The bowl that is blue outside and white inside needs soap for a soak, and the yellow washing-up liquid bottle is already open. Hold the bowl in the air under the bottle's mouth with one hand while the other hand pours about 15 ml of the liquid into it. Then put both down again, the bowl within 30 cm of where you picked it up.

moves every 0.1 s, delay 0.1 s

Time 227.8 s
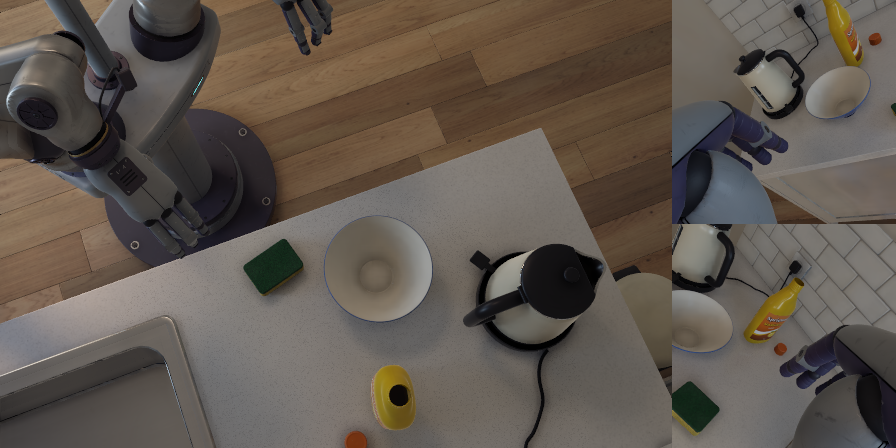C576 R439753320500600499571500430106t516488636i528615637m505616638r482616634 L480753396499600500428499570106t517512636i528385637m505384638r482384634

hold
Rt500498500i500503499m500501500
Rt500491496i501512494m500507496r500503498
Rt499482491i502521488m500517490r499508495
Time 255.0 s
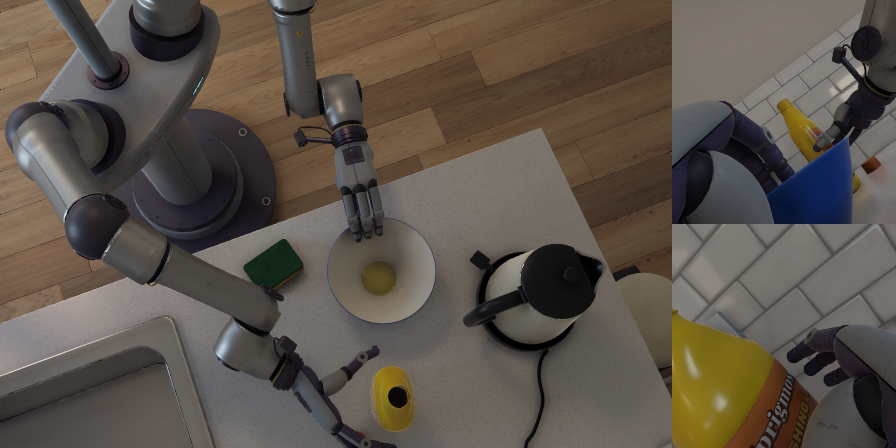C576 R518808254596523513514499401106t517473628i530629629m506630629r481629625 L512817330520557421491582557035t517477637i525423637m506428637r486422633

R468492495 L493478520t500505500m500487501r499492500
R464491495 L493477521
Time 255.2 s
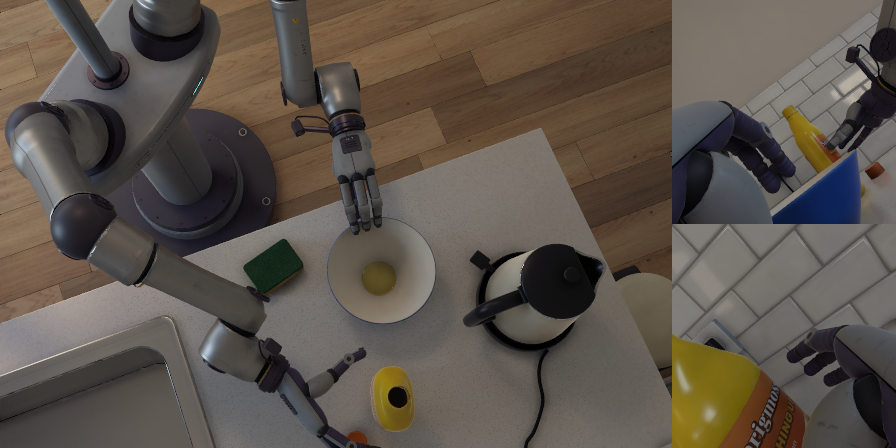C576 R510806252596523513513499401106t517473628i530628629m506630629r481629625 L510812335520557421491582557054t516486637i526413638m505416638r485414634

R462490495 L493477521
R465490495 L493479520t500499500m500499500
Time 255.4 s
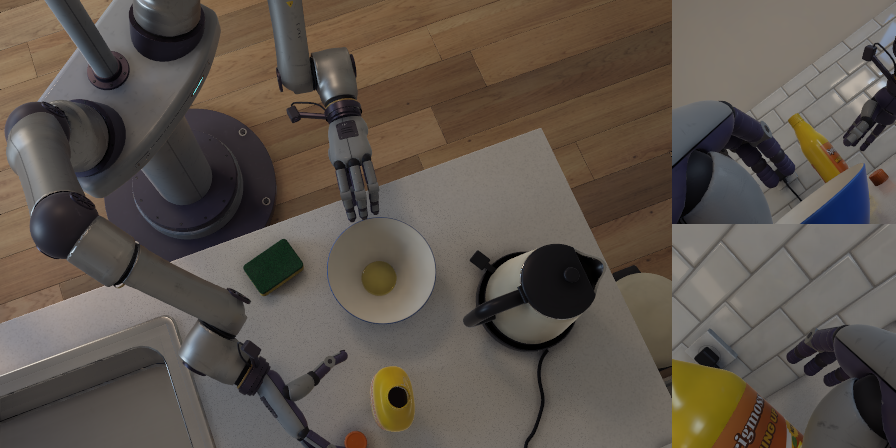C576 R503805251596523513513499401106t517473628i530628629m506630629r481629625 L509808339520557420491582557056t517485637i526413638m505413638r485412634

R468490495 L494481517
R473491496 L495485513
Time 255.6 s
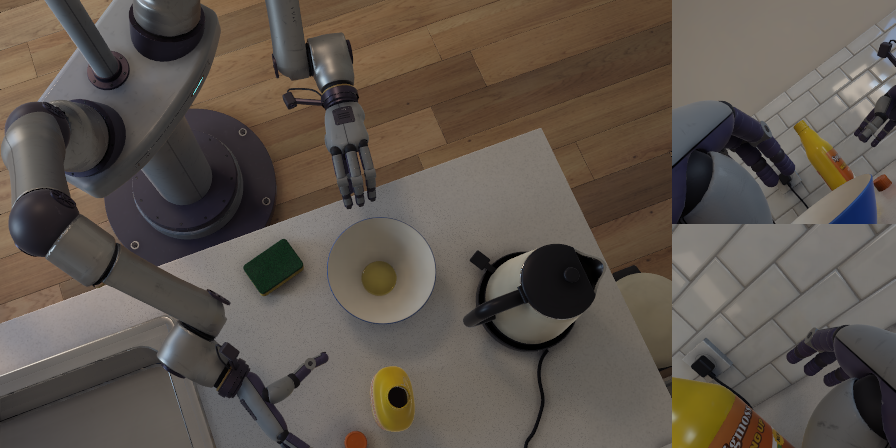C576 R496803250596523513513499401106t517473628i530628629m505630629r481629625 L508803343520557421491582557055t517485637i526413638m505413638r485412634

R481494498 L497490509
R490498498 L499495505
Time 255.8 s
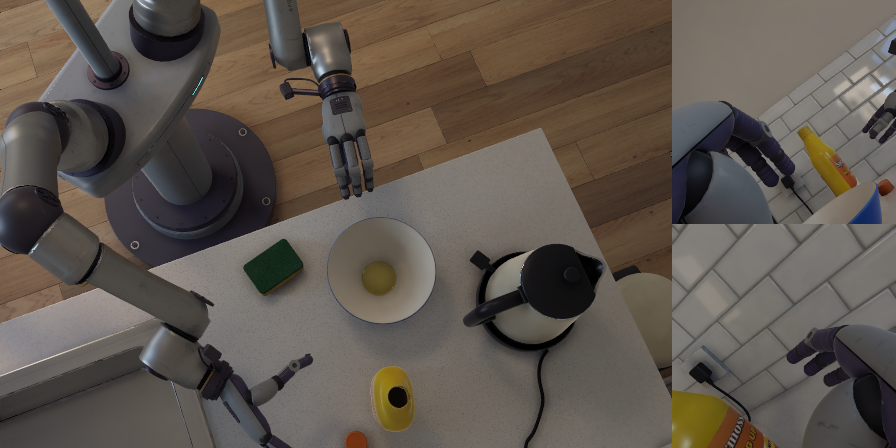C576 R490801250596523513513499401106t517473628i530628629m505630629r481629625 L507800345520557420491582557055t517484637i526413638m506413638r485412634

hold
hold
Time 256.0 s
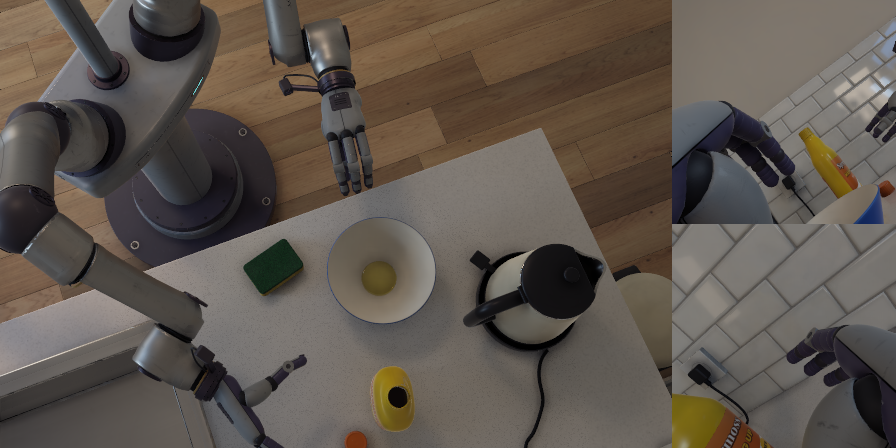C576 R489801249596523513514499401106t517473628i530628629m506630629r481629625 L506799346520557421491582557055t517484637i526413638m506413638r485412634

L500500500
hold
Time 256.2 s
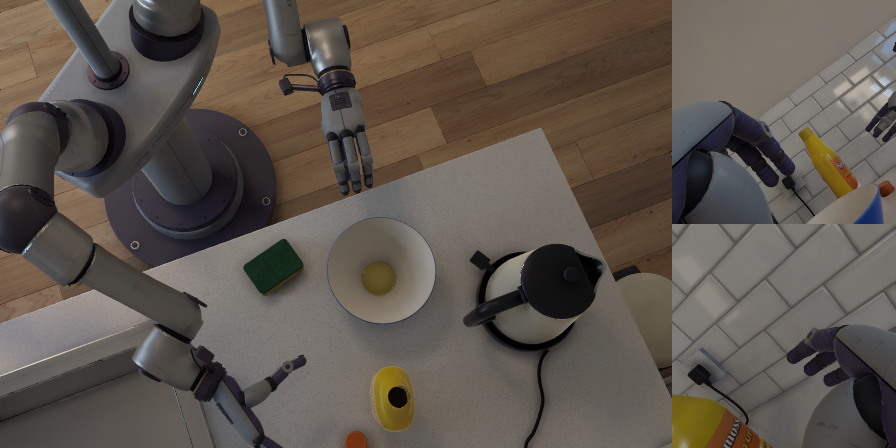C576 R489801249596523513514499401106t517473628i530628629m505630629r481629625 L506800346520557421491582557055t517484637i526413638m505413638r485412634

hold
hold
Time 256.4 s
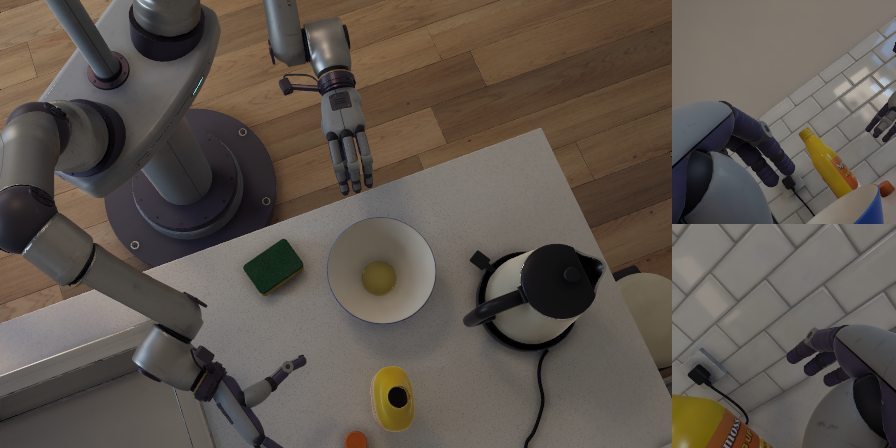C576 R489801249596523513514499401106t517473628i530628629m506630629r481629625 L506799346520557421491582557055t517484637i526413638m506413638r485412634

hold
hold
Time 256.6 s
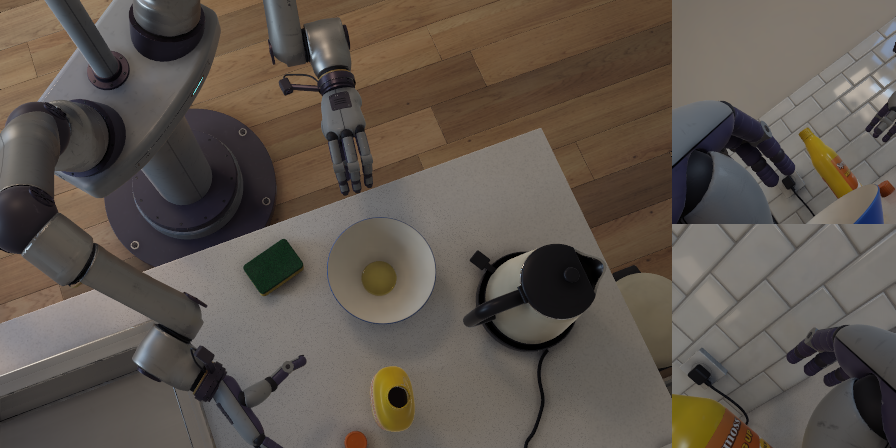C576 R489801249596523513514499401106t517473628i530628629m506630629r481629625 L506799346520557421491582557055t517484637i526413638m505413638r485412634

hold
hold
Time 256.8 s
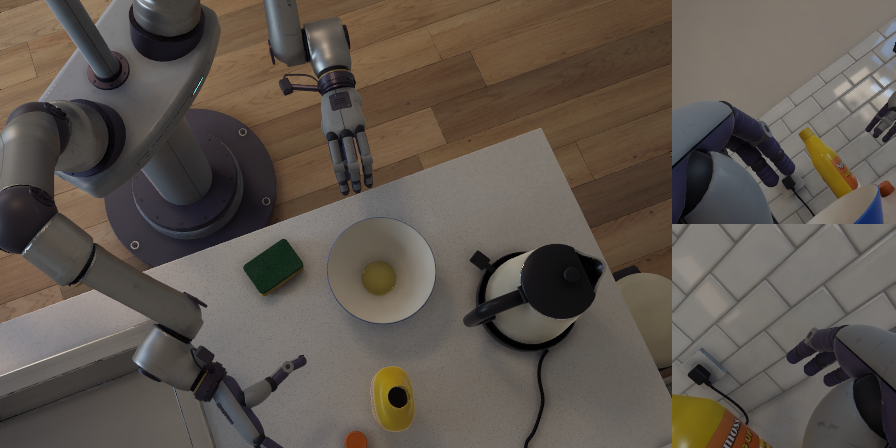C576 R489801249596523513514499401106t517473628i530628629m506630629r481629625 L506799346520557421491582557055t517484637i526413638m506413638r485412634

hold
hold
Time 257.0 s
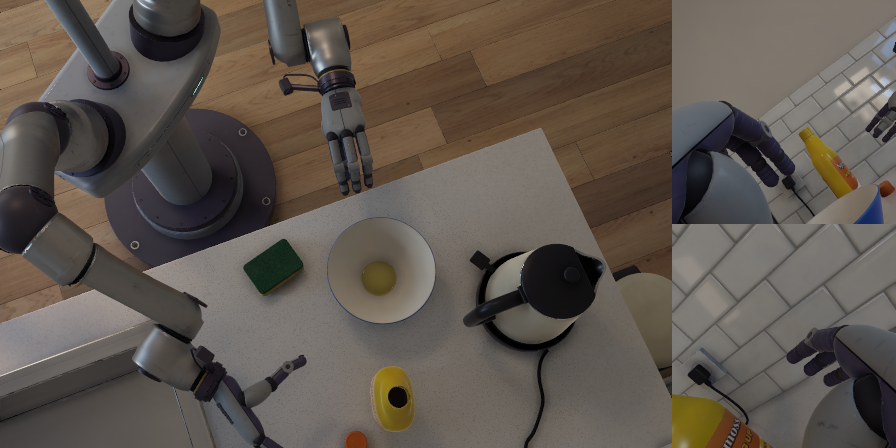C576 R489801249596523513514499401106t517473628i530628629m506630629r481629625 L506799346520557421491582557055t517484637i526413638m506413638r485412634

hold
hold
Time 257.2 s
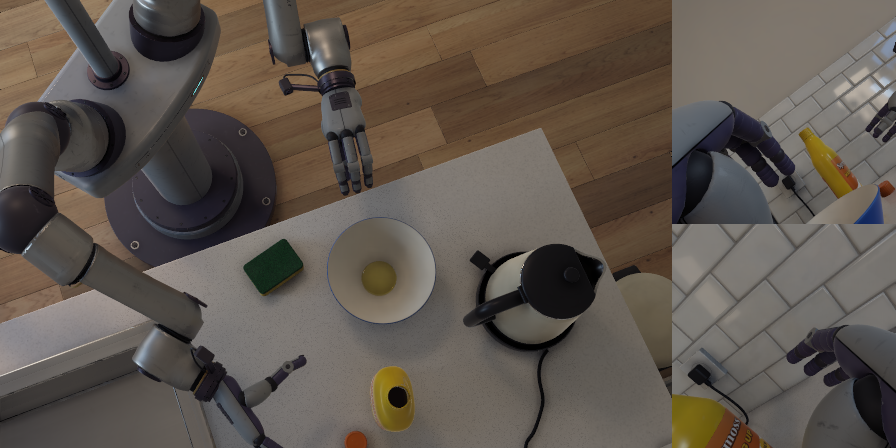C576 R489801249596523513514499401106t517473628i530628629m505630629r481629625 L506799346520557421491582557055t517484637i526413638m506413638r485412634

hold
hold
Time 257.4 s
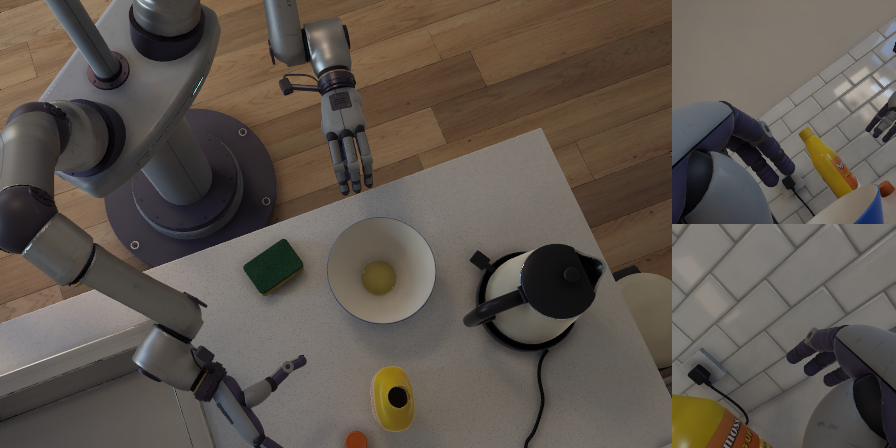C576 R489801249596523513514499401106t517473628i530628629m506630629r481629625 L506799346520557421491582557055t517484637i526413638m505413638r485412634

done
